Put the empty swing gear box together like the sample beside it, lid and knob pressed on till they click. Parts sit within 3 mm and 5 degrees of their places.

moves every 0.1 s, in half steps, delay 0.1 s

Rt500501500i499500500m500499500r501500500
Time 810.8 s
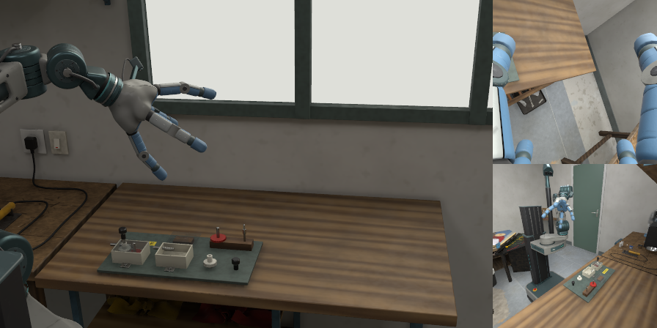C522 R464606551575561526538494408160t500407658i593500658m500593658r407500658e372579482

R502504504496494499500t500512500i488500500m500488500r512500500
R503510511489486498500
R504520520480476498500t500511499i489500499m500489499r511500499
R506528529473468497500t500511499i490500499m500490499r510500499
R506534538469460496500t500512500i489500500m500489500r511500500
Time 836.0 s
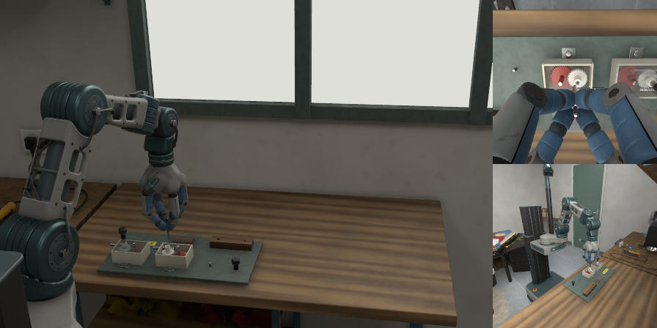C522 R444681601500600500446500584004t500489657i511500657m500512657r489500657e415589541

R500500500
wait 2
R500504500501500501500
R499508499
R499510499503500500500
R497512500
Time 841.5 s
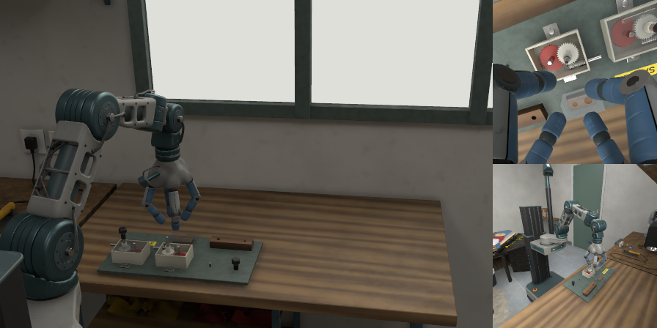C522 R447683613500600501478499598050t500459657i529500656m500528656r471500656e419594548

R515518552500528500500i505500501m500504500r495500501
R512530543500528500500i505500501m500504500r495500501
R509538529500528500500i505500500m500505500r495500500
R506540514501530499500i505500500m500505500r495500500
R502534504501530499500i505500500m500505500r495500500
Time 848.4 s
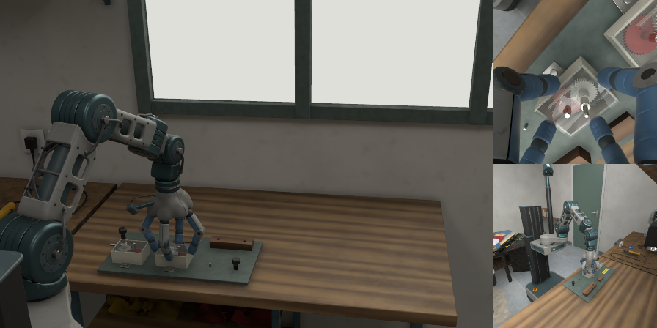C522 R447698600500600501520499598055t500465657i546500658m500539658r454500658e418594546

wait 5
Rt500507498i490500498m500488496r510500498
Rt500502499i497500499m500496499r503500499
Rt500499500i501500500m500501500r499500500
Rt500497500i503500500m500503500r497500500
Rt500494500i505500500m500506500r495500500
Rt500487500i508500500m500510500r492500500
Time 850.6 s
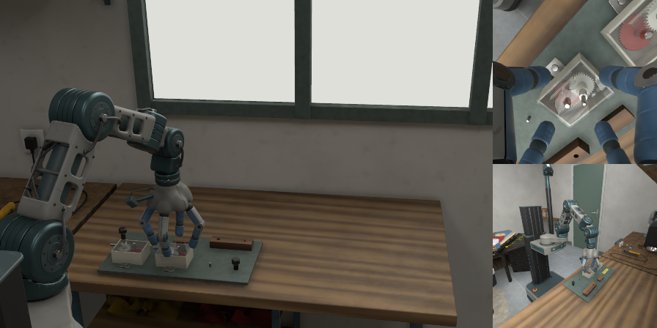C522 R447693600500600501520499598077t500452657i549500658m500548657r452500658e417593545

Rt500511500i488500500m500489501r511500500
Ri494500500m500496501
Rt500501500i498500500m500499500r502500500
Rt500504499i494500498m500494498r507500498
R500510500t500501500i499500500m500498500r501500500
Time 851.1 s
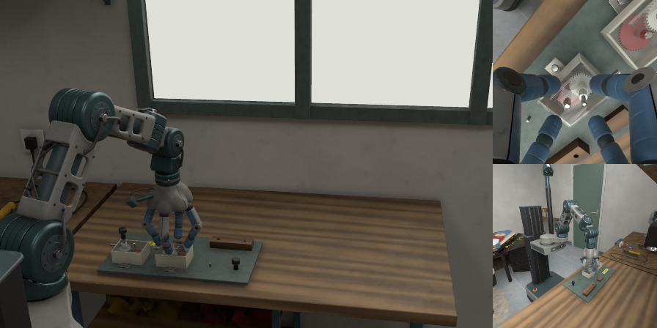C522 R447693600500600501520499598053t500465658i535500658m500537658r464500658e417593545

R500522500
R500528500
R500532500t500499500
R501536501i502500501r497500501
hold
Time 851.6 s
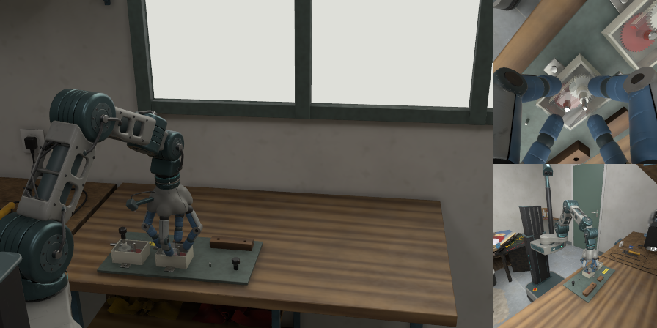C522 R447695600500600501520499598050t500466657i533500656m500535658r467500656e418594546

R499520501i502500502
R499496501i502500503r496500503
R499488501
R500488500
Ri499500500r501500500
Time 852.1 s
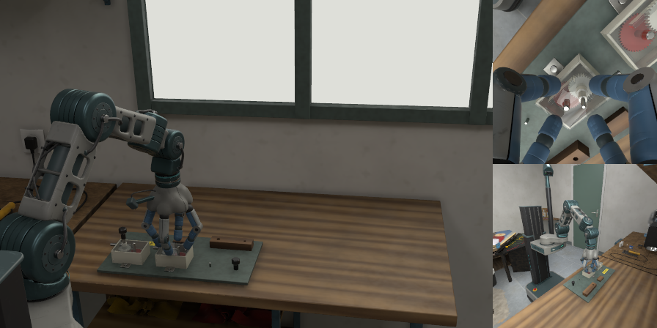C522 R447694601500600500520500598050t500466657i535500658m500535658r464500658e417593545

hold
Ri499500499
R500488500500498500500
R500470500500494500500
R510452498500484500500
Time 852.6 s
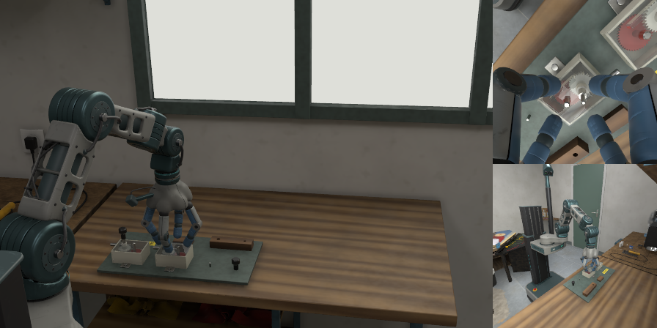C522 R447692601500600500519500598050t500466657i534500657m500535658r465500658e417593545

R525444493500474500500
R547460486500468500500
R568492481499466501500
R582514477499468501500
R589520475500468500500
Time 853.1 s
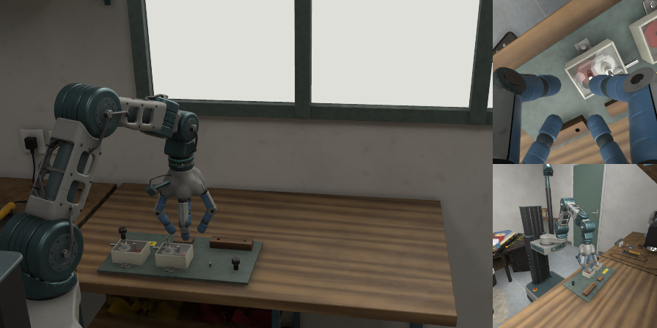C522 R459684597500600500493500600050t500466657i535500657m500535658r465500658e421590541

R588518474500466500500
R587518476500466500500
R578522479501468499500
R566528481500468497500
R545532486499466499500
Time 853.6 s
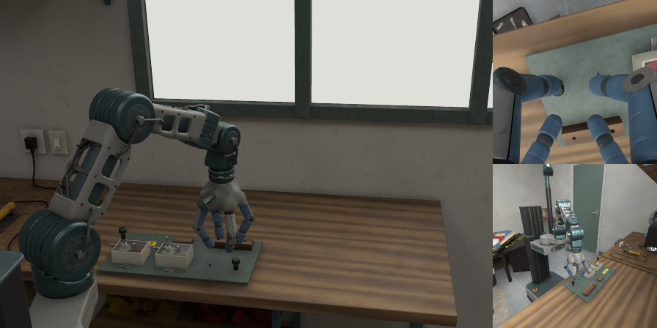C522 R481689590500600500463499593050t500466657i534500657m500535658r465500658e437593541

R524534494500468500500e519518509
R508524497501476499500
R500510500
hold
hold
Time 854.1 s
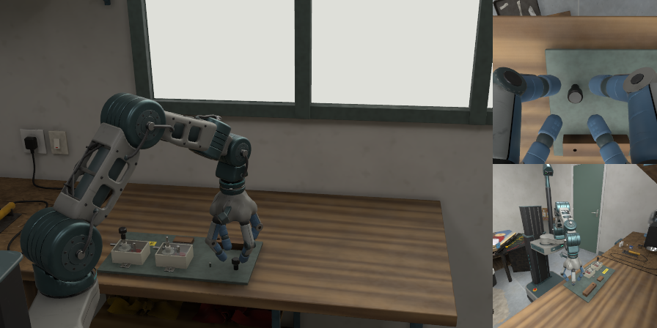C522 R486695589500600500445500584050t500466657i535500657m500535658r465500658e442596543

R500502500t500501500i499500500m500498500r502500500
R500516500t500512500i488500500m500487500r513500500
R500530500
R500528500t500512500i488500500m500487500r513500500
R500518500t500505500i494500500m500497499r503500499
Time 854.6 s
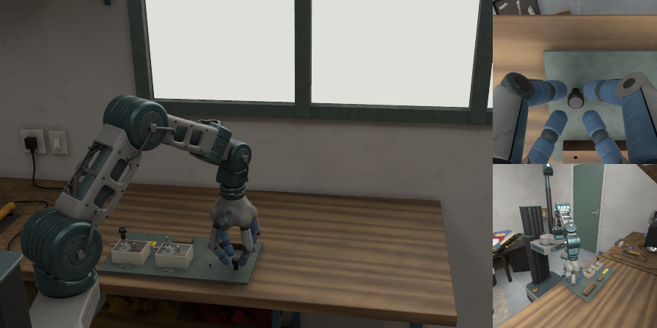C522 R486699589500600500445500584029t500476657i525500658m500525658r475500658e442597544

Rt500510496i485500494m500485493r516500493
Rt500505500i495500500m500495500r505500500
Ri497500501m500497501r503500501
Rt500510494i483500491m500484491r516500491
Rt500522485i465500475m500466475r534500475
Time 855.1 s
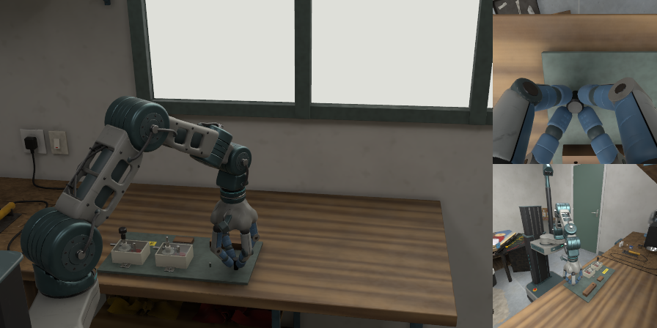C522 R486700589500600500445500584017t500483658i518500658m500518658r482500658e443598544

Rt500524483i463500471m500463471r536500471
Rt500520487i467500476m500468476r532500476
Rt500522485i464500472m500464472r535500472
Rt500524484i462500469m500462470r537500470
Rt500525483i461500467m500461468r539500468
R500498500t500526482i459500465m500459465r541500466
R500486500
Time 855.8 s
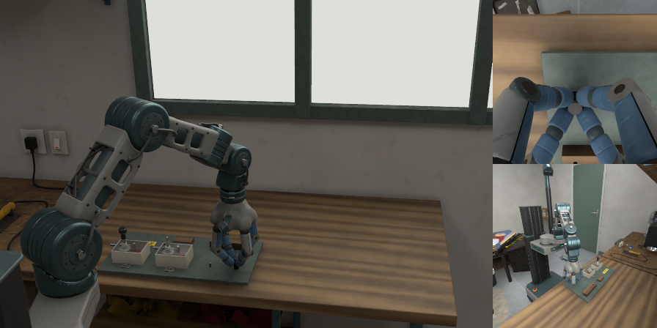C522 R486701589500600500445500584013t500485655i516500656m500516656r484500656e443598544

R500468500i459500464r541500465
R494448500
R486436504
R460432512
R432438519
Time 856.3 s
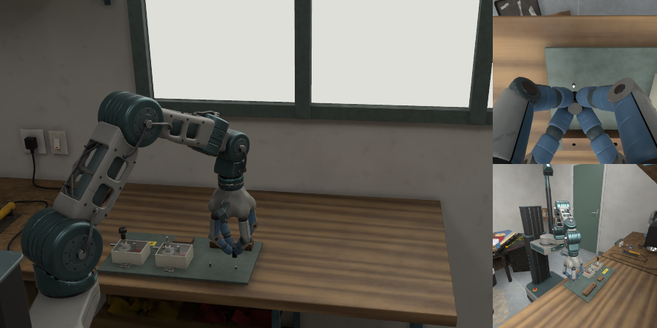C522 R485691589500600500446500584013t500485655i515500656m500516656r484500656e440594542

R411458525
R404476526
R401488527499500501500m500459464
R401490527
R411498522
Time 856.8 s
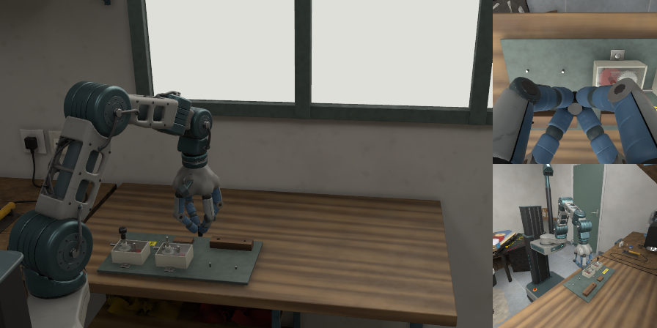C522 R462680596501600500446500584013t500485655i515500656m500516656r484500656e425588540

R429504517
R450508511
R465506509
R482504505
Ri458500463m500458463r541500464
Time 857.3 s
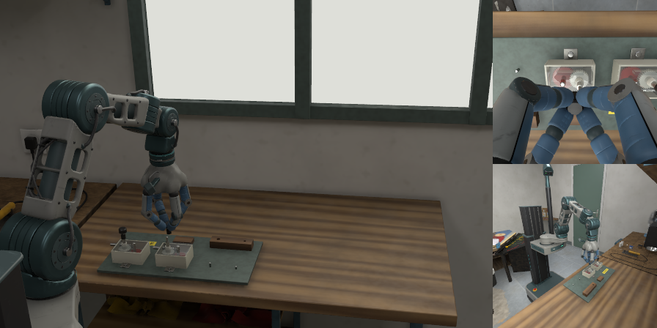C522 R445681600500600500446500584013t500485655i515500656m500516656r484500656e416588540

hold
hold
hold
hold
R500504500
R499510499504500498500
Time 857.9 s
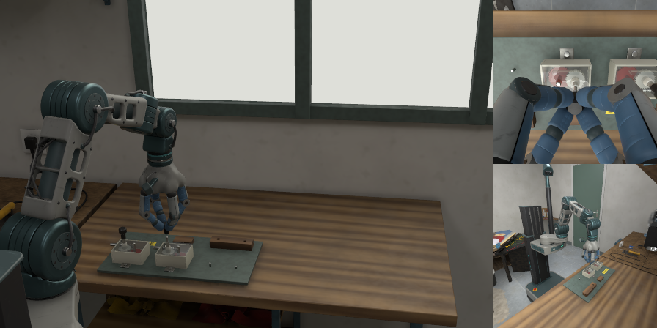C522 R444681601500600500445500584013t500485655i515500656m500516656r484500656e415588541

R499512499
R499510499
R500510500501500499500
R500512500e493506502
R500512500
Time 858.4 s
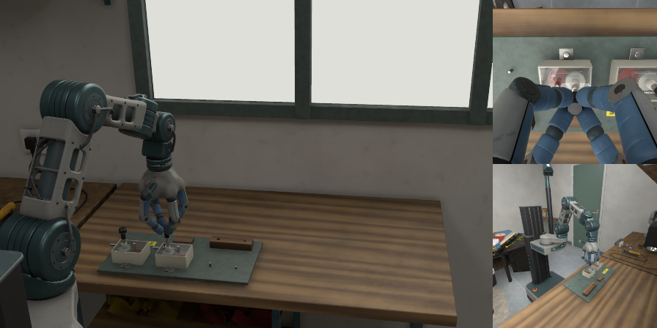C522 R444684601501600502445499584013t500485655i515500656m500516656r484500656e415588540

R500512500
R503510500
R500510500
R500508500
R500500500
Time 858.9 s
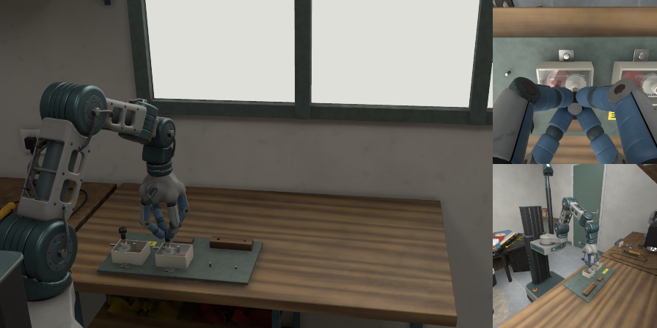C522 R444687601501600503445499584013t500485655i515500656m500516656r484500656e415589541

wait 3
Rt500526483i458500462m500458462r542500464
hold
hold
R500508500
R499518499
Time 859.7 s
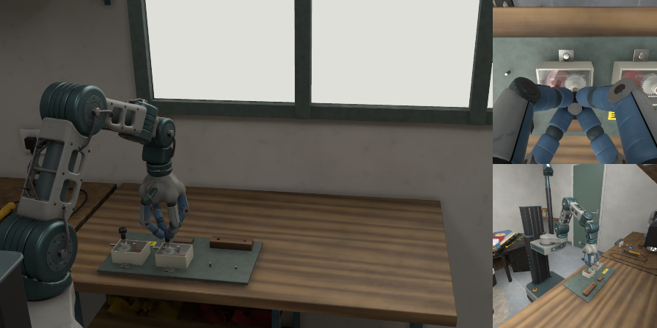C522 R444687601501600502445499584013t500485655i515500656m500516656r484500656e415589541

R499528499
R499536499t500528480i458500463m500458464
R499538499t500529479i457500462m500458463r543500462
R499534499t500529479i457500461m500457462r543500461
R499520499m500457461
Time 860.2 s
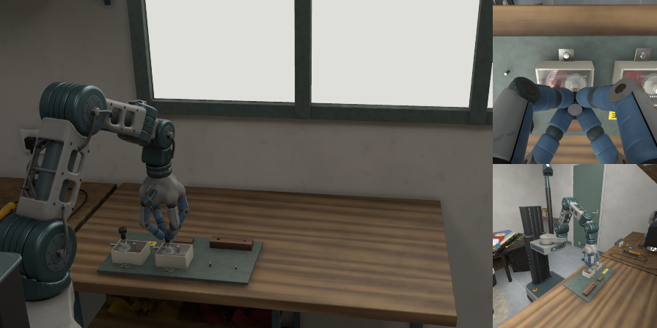C522 R444688601502600504445498584012t500485654i515500655m500516655r484500655e415589542

R499502499
R499498499
hold
hold
hold
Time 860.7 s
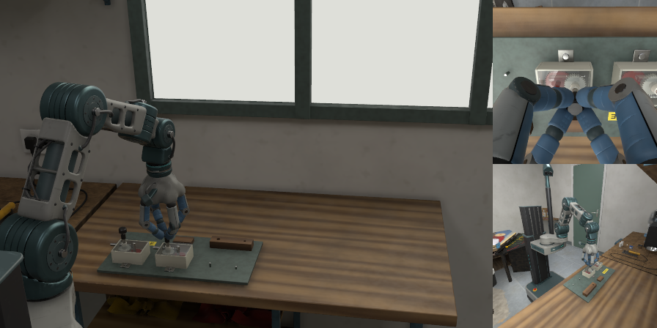C522 R444687601501600502445499584012t500485654i515500655m500516655r484500655e415589541

Rt500519489i470500480m500470480r530500480
Rt500503498i494500497m500494497r506500497
Rt500498500i502500500m500502500r498500500
Rt500497500i504500500m500504500r496500500
Rt500492500i509500500m500508500r492500500
Rt500478501i522500500m500521500r478500500
Rt500480502i519500501m500519501r481500501
Rt500487502m500513501r487500501
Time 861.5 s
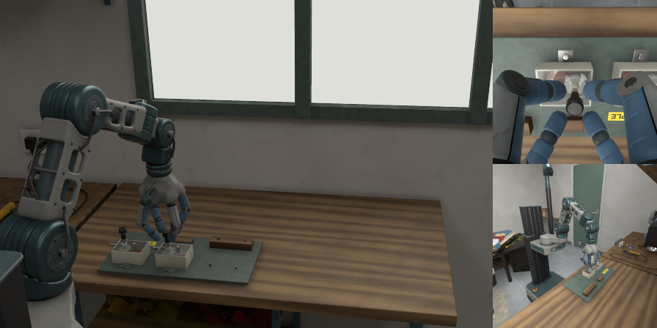C522 R444687600501600502445499584043t500468656i531500656m500531656r469500656e415589541

Ri505500501
hold
R500492500
R500476500504500498500
R500456497512500495500
R495438488522500490500
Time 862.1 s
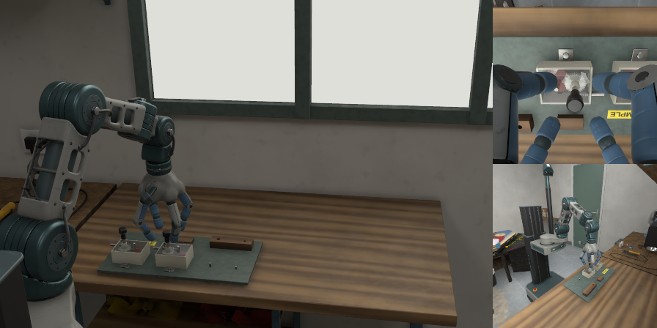C522 R444685601502600504445498584059t500461657i539500657m500539657r461500657e414588540

R486428471529500486500
R475430448532500486500
R468442431532500486500
R465456428532500483500
R468470437532500483500
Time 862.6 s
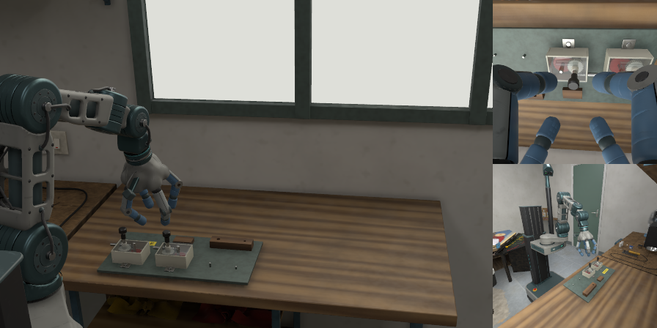C522 R439668591514595529444483581059t500461657i539500657m500539657r461500657e398578514

R476480449530500484500
R485488465525500487500e439508437
R491494484514500494500e465504474
hold
hold
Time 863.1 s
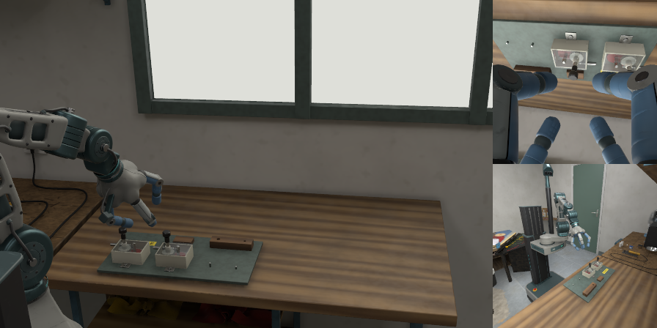C522 R433662580525582551441471575059t500461657i539500657m500539657r461500657e380578493

hold
R500500500
hold
hold
hold
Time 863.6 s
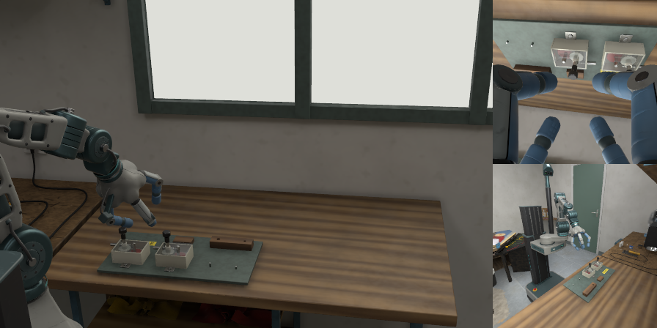C522 R434662580525582551441471576059t500461657i539500657m500539657r461500657e381578493

hold
hold
hold
hold
hold
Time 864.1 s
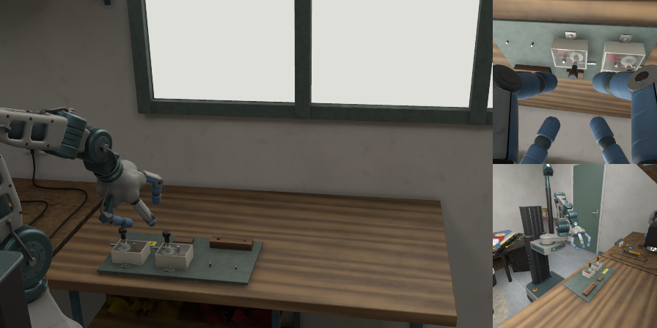C522 R434662580525582551441471576059t500461657i539500657m500539657r461500657e381578493

hold
hold
hold
hold
hold
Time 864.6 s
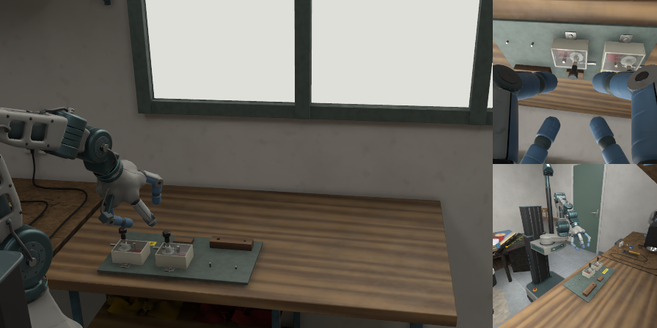C522 R434662580525582551441471576059t500461657i539500657m500539657r461500657e381578493

done
